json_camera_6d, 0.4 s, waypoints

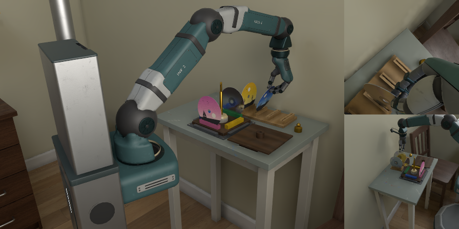R 389 -104 1291, -37 59 72, 60 74 -30, 0, tips 15 39 124, 24 53 126, 7 54 125. Base. Camera 565, -6 -92 -39
{"arm": {"position": [0.389, -0.104, 1.291], "rotation": [0.713, -0.316, 0.626, 0.595, 0.745, -0.301], "gripper": 0.000, "thumb": [0.015, 0.039, 0.124], "index": [0.024, 0.053, 0.126], "middle": [0.007, 0.054, 0.125]}, "base": [0.000, 0.000, 0.000]}

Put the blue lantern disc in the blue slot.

{"arm": {"position": [0.401, -0.107, 1.273], "rotation": [0.700, -0.321, 0.637, 0.605, 0.740, -0.292], "gripper": 0.000, "thumb": [0.016, 0.041, 0.123], "index": [0.023, 0.052, 0.125], "middle": [0.006, 0.052, 0.124]}, "base": [0.000, 0.000, 0.000]}
